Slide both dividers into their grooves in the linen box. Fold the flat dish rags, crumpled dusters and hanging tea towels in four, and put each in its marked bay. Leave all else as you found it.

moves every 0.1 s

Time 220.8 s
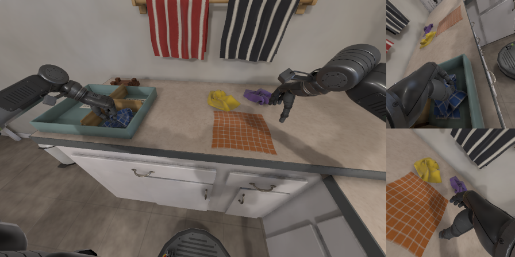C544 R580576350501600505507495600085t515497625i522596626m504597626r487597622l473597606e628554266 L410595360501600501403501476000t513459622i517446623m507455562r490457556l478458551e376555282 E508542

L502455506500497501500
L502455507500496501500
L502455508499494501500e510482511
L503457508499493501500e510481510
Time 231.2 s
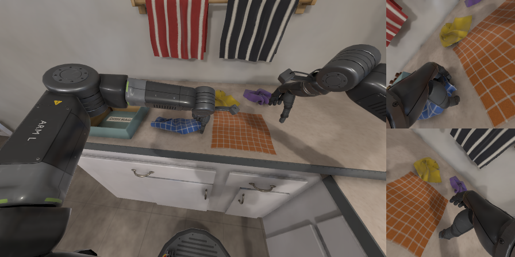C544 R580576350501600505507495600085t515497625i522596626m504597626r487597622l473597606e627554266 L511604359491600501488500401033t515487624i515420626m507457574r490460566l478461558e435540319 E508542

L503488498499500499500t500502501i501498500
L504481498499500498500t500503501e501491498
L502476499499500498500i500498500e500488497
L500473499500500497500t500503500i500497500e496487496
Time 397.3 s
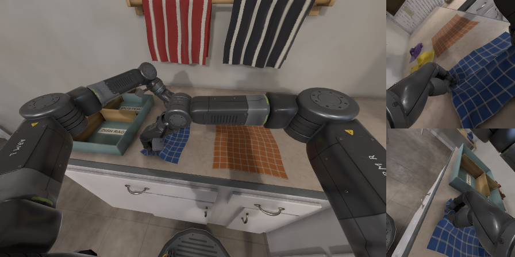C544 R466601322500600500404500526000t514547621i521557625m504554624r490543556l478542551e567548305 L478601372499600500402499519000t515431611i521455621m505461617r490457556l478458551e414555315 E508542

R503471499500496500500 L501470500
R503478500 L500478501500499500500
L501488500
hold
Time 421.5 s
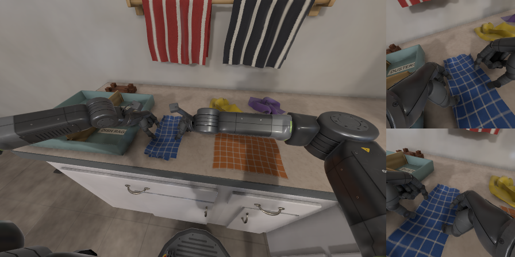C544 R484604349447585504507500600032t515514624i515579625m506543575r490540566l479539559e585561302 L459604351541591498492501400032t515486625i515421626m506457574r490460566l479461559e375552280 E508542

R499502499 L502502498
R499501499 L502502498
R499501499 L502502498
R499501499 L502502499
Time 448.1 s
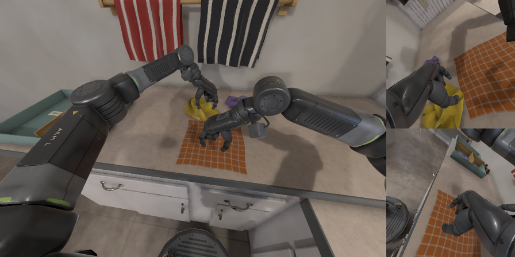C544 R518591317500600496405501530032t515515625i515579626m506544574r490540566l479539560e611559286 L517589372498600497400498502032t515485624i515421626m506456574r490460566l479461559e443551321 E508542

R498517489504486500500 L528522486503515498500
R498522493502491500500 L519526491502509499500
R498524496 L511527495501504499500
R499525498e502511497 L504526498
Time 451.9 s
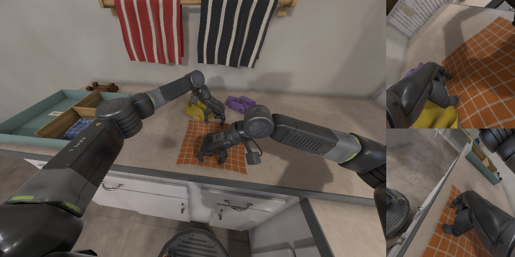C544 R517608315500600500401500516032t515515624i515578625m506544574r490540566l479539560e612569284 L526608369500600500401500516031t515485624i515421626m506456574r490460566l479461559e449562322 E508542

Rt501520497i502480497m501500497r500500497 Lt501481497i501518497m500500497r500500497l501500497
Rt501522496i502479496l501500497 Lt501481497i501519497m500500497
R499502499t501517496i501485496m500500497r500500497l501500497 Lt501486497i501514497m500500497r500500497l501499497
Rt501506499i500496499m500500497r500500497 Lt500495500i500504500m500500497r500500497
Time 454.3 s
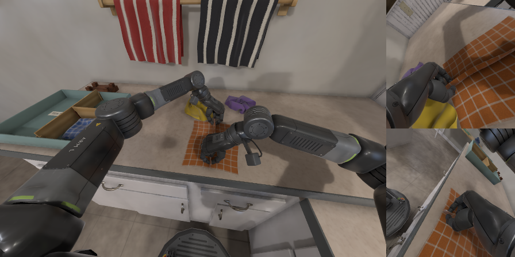C544 R517609315500600500401500516000t516540620i517555621m507543570r490540562l479540556e612569284 L526609369499600500401499516000t516459620i518445621m506456570r490460562l479461556e449562322 E508542

R499501499t500504500i500497500m500500497l500500498 Lt500497500i500502501m500500497
Rt500500501i499500501m500500497r500500497l500500498 L499501499t500500501i499500501m500500497r500500497
Rt500499501i499501501m500500497l500501498 L499502499t500502501i499498501m500500497r500499497l500500498
R499503499t500497501i499502501m500500497r500501497l500501498 Lt500502501i499498501m500500497
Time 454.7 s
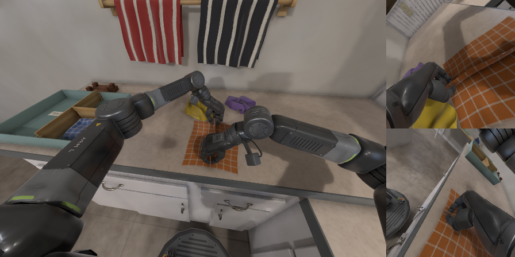C544 R517608315500600501401500516000t515540621i516556623m507543566r490540559l479541553e612569284 L526609369499600500401499516000t516460621i517444622m506456566r490460559l479460553e449562322 E508542

Rt500496502i499503502m500501498r500501499 Lt499504502i499497502m500499498l500499499
R500503500t500496502i499504502m500501500r500502500 L499503500t500505502i499496502m500499500r500499500l500499500
Rt500495502m500500502l500500501 Li499495502m500500502r500499501l500499501
R500503500t500493502i499506502m499500505r500500503l501499503 Lt500507502i499494502r500500503l500500503
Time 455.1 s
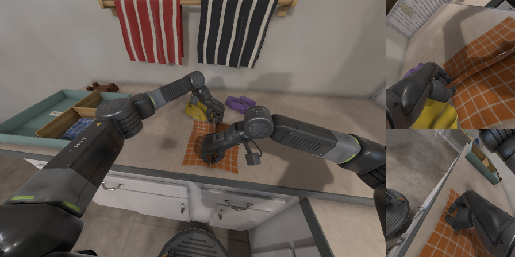C544 R517608315500600501401500516000t515539622i516556624m507544566r490542559l478541553e612569285 L526608369500600500401500516000t516461622i516444623m506456566r490459559l479459553e449563322 E508542

Rt500491502i499507502r500499504l500499503 Lt499509502i499493502m500502505r500501504l500501503
R500502499t500490502i499508502m500498505l501497504 L499503499t499509502i499492502m500502505
Rt500491502i499508502m500499504 Lt499509502i499492502l500500502
Rt500491502i499508502r500500502l501499503 Lt499508502i498492502m500500502r500500502l500500502
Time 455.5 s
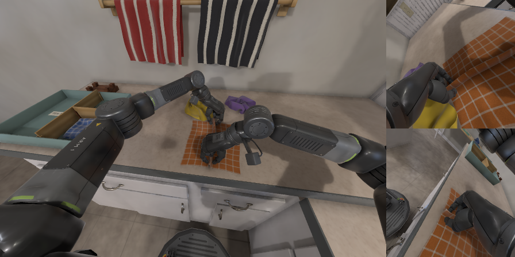C544 R516608315500600501401500516004t515533624i516561625m506542572r491541563l479538557e612569284 L526608369500600500401500516004t515468624i516439625m506458571r490460562l478460556e449562322 E508542

Rt499497501i499503501m500501503l500501502 L499503500t500500501i499498501m500499503r500500504l501501503
Rt500502500i500499500r500500503 Lt501493499i501505499m500499501r500500502l501501501
R500503500t501508498i501493498m500501499r499500500l500501499 Lt501486496i502512496m500499498r500499498l500500498
Rt501510498i501491498m500500497r499500497l500500497 L499503500m500500497r500500497l501500497
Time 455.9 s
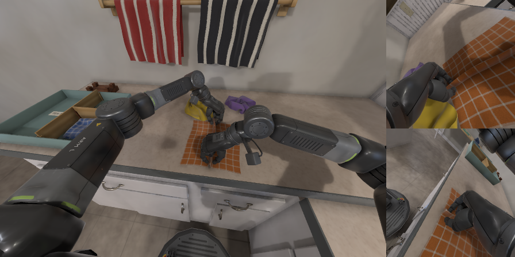C544 R517608315500600500401500516001t515535623i516558624m507543573r490541565l479539558e612569284 L526608369499600500401499516000t516460622i517445623m507457571r490459563l479461557e449562322 E508542

R500502500t501514496i502487496r500500497 L499502499t501486495i502513495m500500497r500500497
Rt501515494i502486494m500500497r500500497l501500497 Lt501487495i502512495m500500497r500500497l501499498
Rt501515494i502486494m500500497r500500497 Lm500500497l500500498
Rm500500497l501501498 L499502499t501486495i502513495m500500497r499500497l500500498
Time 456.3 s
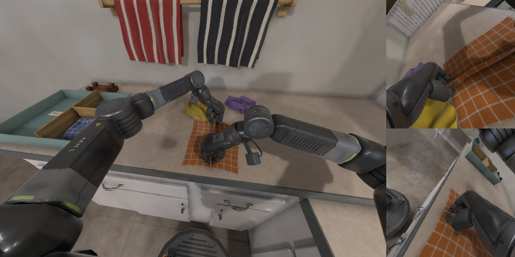C544 R517608315500600500401500516000t516540622i517554623m507543569r490540560l479539555e612569284 L526608369499600500401499516000t516459622i517445623m507457568r491459560l479460554e449562322 E508542

R500502499m500500497r500501497l500501498 Lm500500497r499500497l500500498
Ri503486494m500500497l500500498 Lm500500497l500499498
Rm500500497r500501497l500500498 Lt502485494i503514494r500499498
R499503499m500500497l500501498 L500503499m500499498l500499499
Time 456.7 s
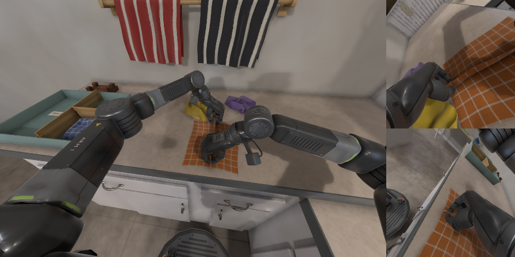C544 R517608315500600501401500516000t516541622i518554623m507543565r490541557l479540552e612569284 L526608369500600500401500516000t516459622i517445623m507457564r490459558l479460552e449562322 E508542

Rr500501498 Lr500499499l500499499
Rt501515495m500501498 Lr500499499
R500502498r499501499l500501499 Li501515494m500499499l500499499
Rm500501499r499501499 Lr500499499
Rt501515494i501485493 L499502499r500499499
Ri501484493
hold
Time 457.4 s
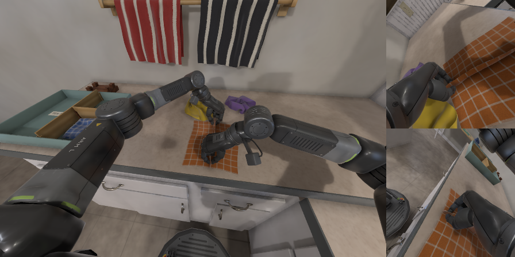C544 R517608315500600501401500516000t516541622i516555624m507545563r490543556l478542551e612569284 L526608369499600500401500516000t516460622i516445623m507455563r490457556l478458551e449562322 E508542

hold
R499498500 L499498499
R499493500 L499493499
R499485500499500500500 L499485499500500499500t502484494
R499478499 L499477499
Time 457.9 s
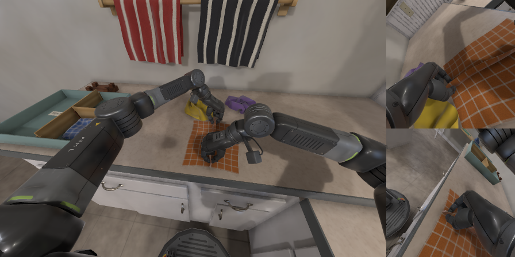C544 R517607315500600500401500516000t516541622i516555624m507545563r490543556l478542551e611568284 L526607369499600500401499516000t516460622i516445624m507455563r490457556l478458551e448561322 E508542

R499474498 L498473498
R499474498 L498473499i503516494
R499474499 L498474499
R499475500500499499500 L499475499i503516493
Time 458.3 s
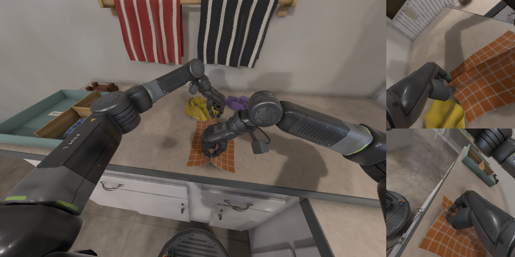C544 R517597315500600500401500516000t515541622i516555624m507545563r490543556l478542551e611564285 L525597369500600500401500516000t516460623i517446624m507455563r490457556l478458551e448557322 E508542

R500474499 L498474498500499500500t501482493i502516493
R500474498500499500500 L498474497
R500474496 L497474497e500485499
R499475496500499500500 L498475496500499500500i502517493e500485499
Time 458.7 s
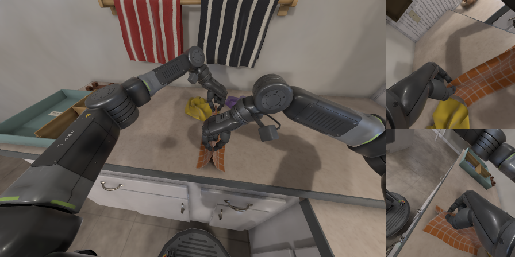C544 R517587314500600500401500515000t515541622i516554624m507545563r490543556l478542551e610559286 L525587368500600500401500515000t516460623i517446624m507455563r490457556l478458551e448552321 E508542

R500480496 L498479497e499487498
R499485497 L498485497
R500492498 Lt502481492i503517492
hold
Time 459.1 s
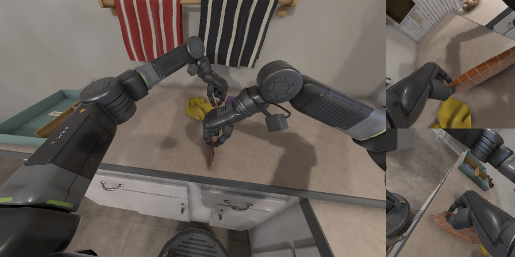C544 R517581314501600500401501514000t515541622i516554624m507545563r490543556l478542551e610556287 L525581368500600500401500515000t515460623i516446624m507455563r490457556l478458551e448548321 E508542

L499499499
hold
hold
hold
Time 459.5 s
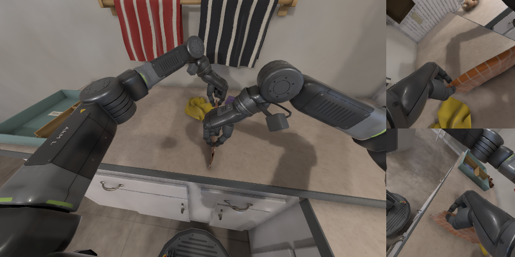C544 R517581313501600500401501514000t515541622i516554624m507545563r490543556l478542551e610556287 L525581368500600500401500515000t515460623i517446624m507455563r490457556l478458551e448548321 E508542

R499499499
hold
hold
hold
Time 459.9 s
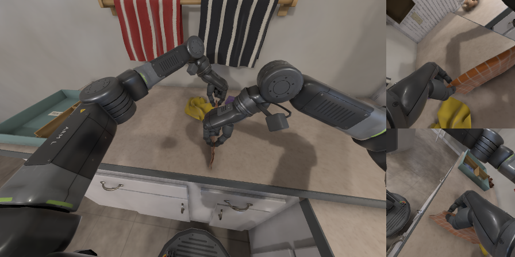C544 R517581314501600499401501515000t515541622i516554624m507545563r490543556l478542551e610556287 L524581368500600500401500515000t515460623i517446624m507455563r490457556l478458551e448548321 E508542

hold
hold
hold
hold
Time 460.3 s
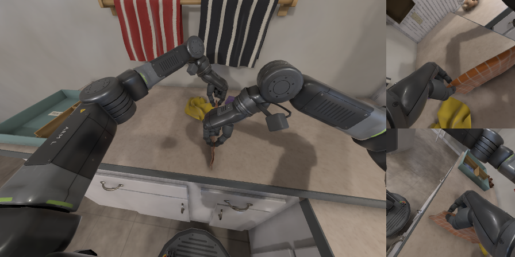C544 R517581314501600499401501515000t515541622i516554624m507545563r490543556l478542551e610556287 L524581368500600500401500515000t515460623i517446624m507455563r490457556l478458551e448548321 E508542

hold
hold
R496503497 L496503497
R491508496500499501500 L492507496
R485512496e492502506 L485511496500499500500
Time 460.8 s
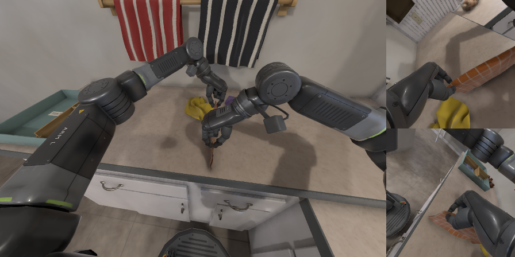C544 R516582313500600499401500514000t515541622i516554624m507545563r490543556l478542551e609557287 L523582367500600500401500515000t515460623i517446624m507455563r490457556l478458551e446549321 E508542

R480513498500499499500 L481513498500499499500
R475512500500500497500t502515494 L474512501500499497500
R470511502500500495500 L470511502500500495500
R468510503500500494500 L468510503499500493500
